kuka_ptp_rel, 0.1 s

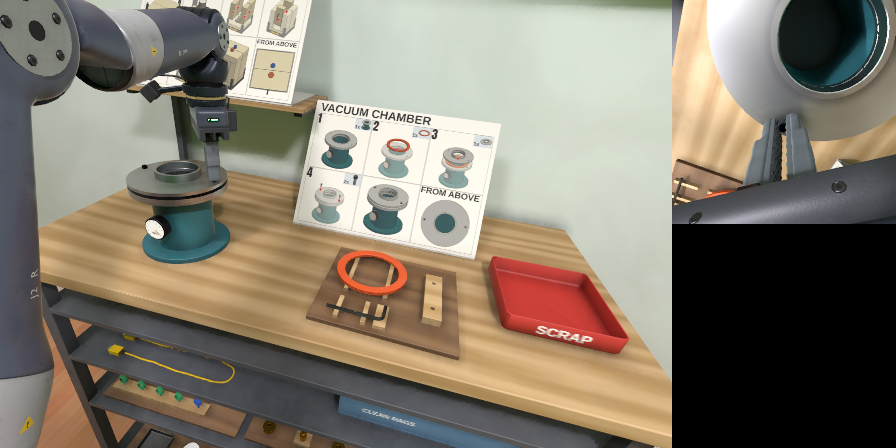R joints 5 30 55 0 96 -123, 549 -46 165, -2 -1 -100, 89 46 -2, 8. Torso joints 326. Base. Camera -45 -267 405, 88 -2 -48, 2 -100 8

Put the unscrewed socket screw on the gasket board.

PTP_REL {A1 0.02, A2 -0.02, A3 0.03, A4 -0.03, A5 -0.04, A6 -11.48}
GRIP(0.0)
